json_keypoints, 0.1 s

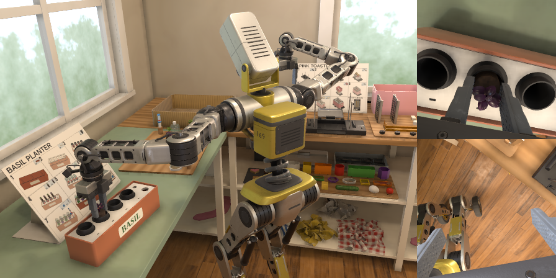R 281 -350 1117, 0 0 -100, 0 -100 0, 110. L 41 661 932, 0 0 -100, 54 -84 0, 32. Base. Camera -1014 868 1583, 79 -47 -39, -53 -85 -6
{"right": {"points": [280.9, -349.9, 1236.5, 281.0, -284.7, 1116.6, 281.0, -414.7, 1116.4]}, "left": {"points": [40.8, 660.7, 1051.7, 54.9, 639.2, 931.7, 26.8, 682.7, 931.8]}, "base": [0.0, 0.0, 0.000]}

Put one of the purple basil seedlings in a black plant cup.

{"left": {"points": [40.8, 660.7, 1052.7, 58.2, 634.2, 932.7, 23.5, 687.8, 932.8]}, "base": [0.3, -0.1, 0.000]}
